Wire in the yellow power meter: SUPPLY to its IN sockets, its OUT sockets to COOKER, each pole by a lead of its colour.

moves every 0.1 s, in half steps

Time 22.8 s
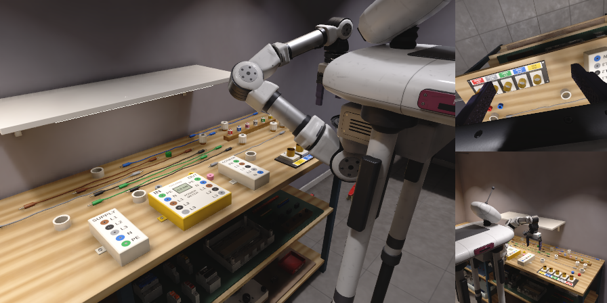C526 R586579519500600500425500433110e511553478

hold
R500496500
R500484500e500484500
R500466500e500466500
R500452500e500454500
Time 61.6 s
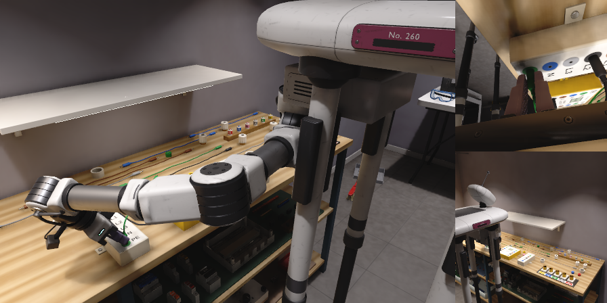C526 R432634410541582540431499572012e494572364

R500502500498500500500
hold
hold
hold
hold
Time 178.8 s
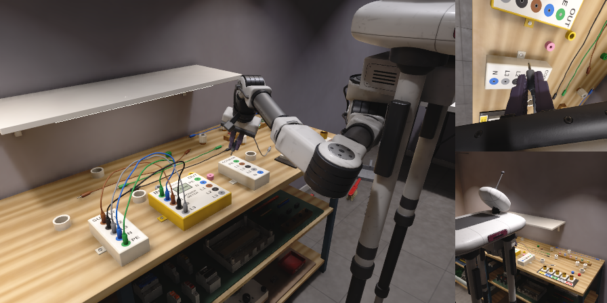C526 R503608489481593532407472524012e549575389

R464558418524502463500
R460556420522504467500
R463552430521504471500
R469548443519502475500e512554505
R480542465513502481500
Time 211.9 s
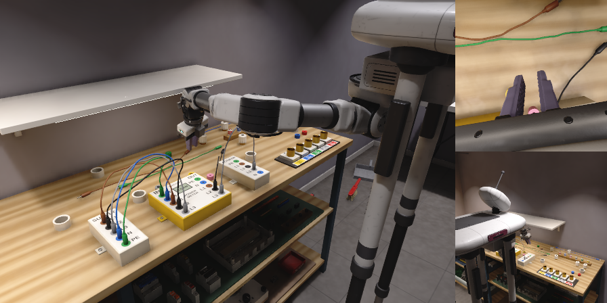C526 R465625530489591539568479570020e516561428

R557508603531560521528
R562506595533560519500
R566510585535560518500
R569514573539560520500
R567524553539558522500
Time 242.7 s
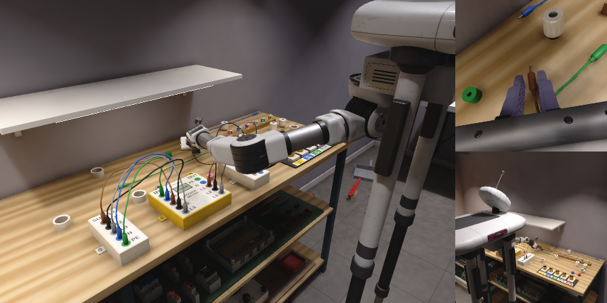C526 R461643563483558580598500521020e512590438

R494524508
R498520504
R500514502
R500510500
hold
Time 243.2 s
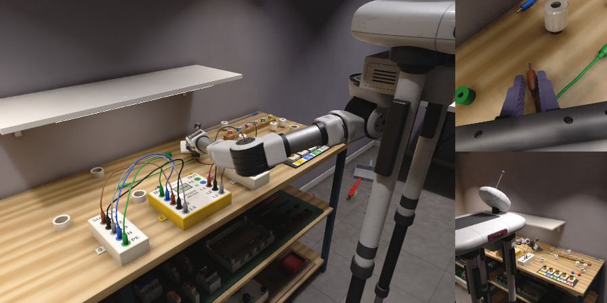C526 R460647564483558580598500521020e512593440

hold
R500506500500500500481
hold
hold
hold
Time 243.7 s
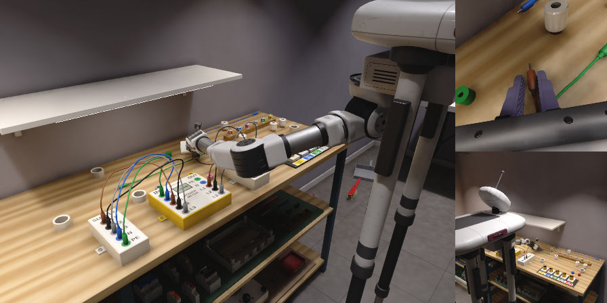C526 R460647564483557580598500521020e513594440

hold
hold
R498498498
R500476496494500504500
R506448492486502511500
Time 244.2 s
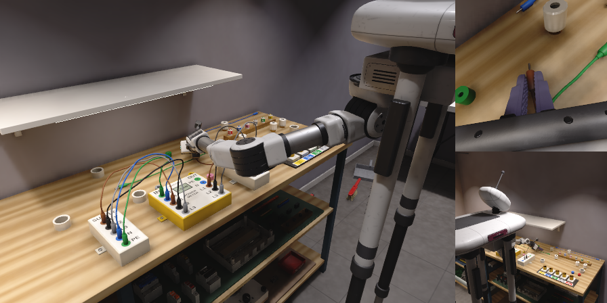C526 R460646564482558579598501521012e512591439

R519424483475508519500
R533420472463512526500
R548428464451516532500
R562440459445518533500
R570454457441520529500e519386523
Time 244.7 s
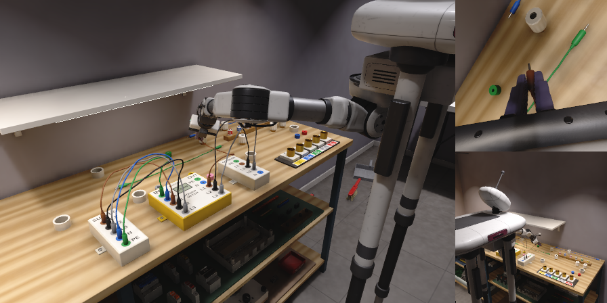C526 R468629558474575561596527507012e512554441

R574468455439522525500e513436519
R578480452437524523500e503474520
R580490450437524519500e495496524
R582500446437522515500e489510531
R585508442438522511500e490506539
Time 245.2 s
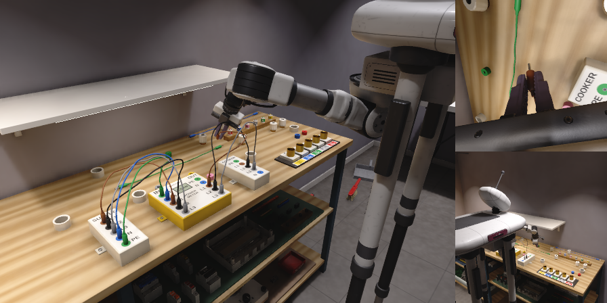C526 R491622543463592516585540465012e513546446

R585512438438522509500e488506547
R583512438438522505500e493494558
R575514440438520501500e497484568
R563512443442518497500
R544510446450514494500
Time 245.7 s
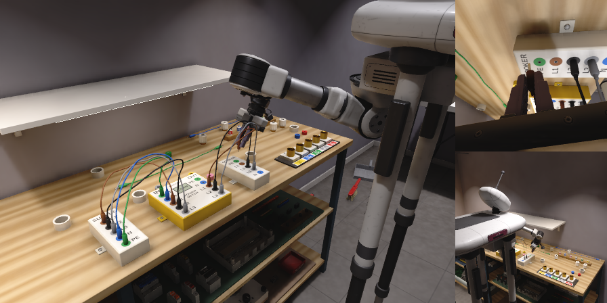C526 R511625528458587474573516434011e512543461

R522512451462510494500
R500516460476506495500
R489516470488502497500
R491510482
R498504494
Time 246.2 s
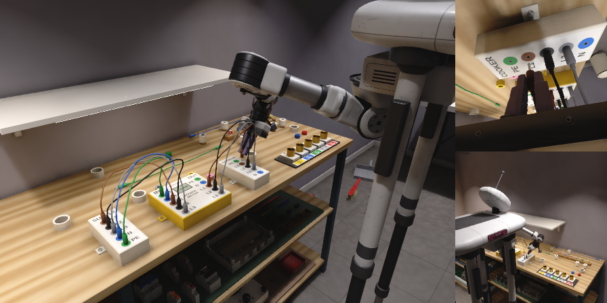C526 R512629518459582459570500429011e512543463

hold
hold
hold
hold
R500504502
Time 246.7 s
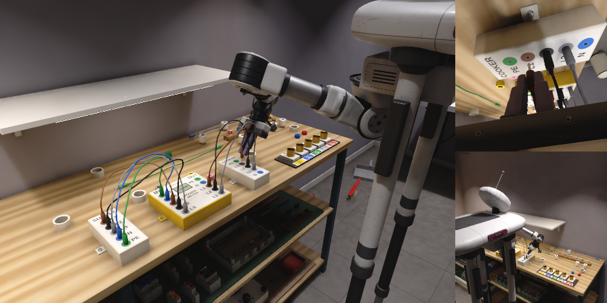C526 R512629518459582460570500429011e512543463

R500508502
R500510500
R500512500
R500512500
R500512500
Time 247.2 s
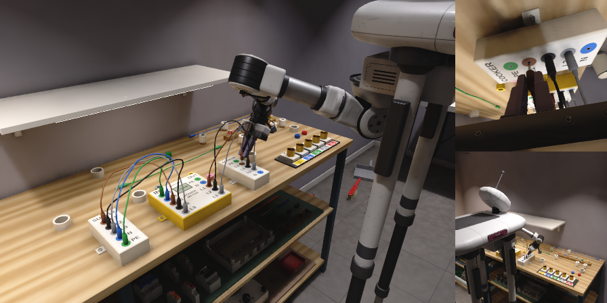C526 R512631519459582460570500429011e512545464

R500512500
R500512500
R500512500
R500514500
R500514500
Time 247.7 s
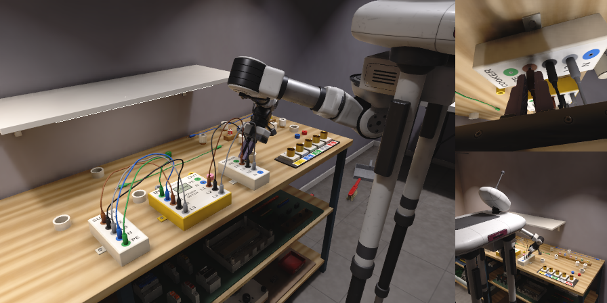C526 R512634519459582459570500429012e511546465

R500514500
R500518500
R500522500
R500522500
R500524500
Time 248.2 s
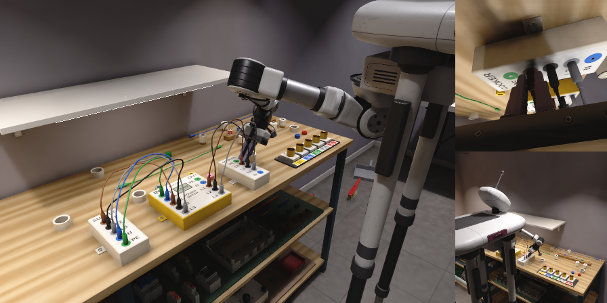C526 R512635519458581459570500429012e511547466

R498502502500500500500
R500502502502500498500
hold
hold
hold
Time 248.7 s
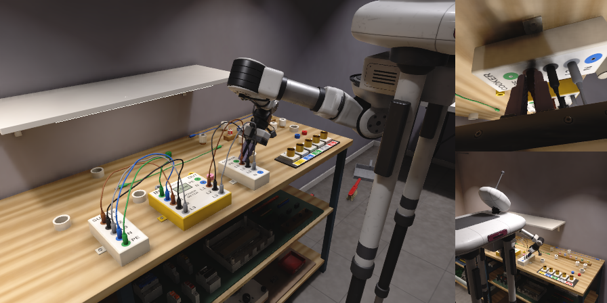C526 R512636518458581459570500429011e511547466

hold
R500500502500502498500
R500498502
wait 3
R500498502502500500510
R500498502502500500509
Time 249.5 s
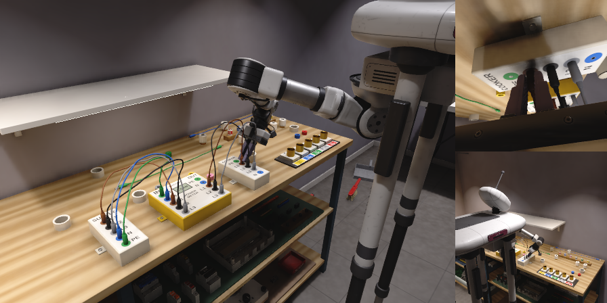C526 R512636518459581459570499429011e511547466

hold
hold
hold
hold
R506490504
R515472513
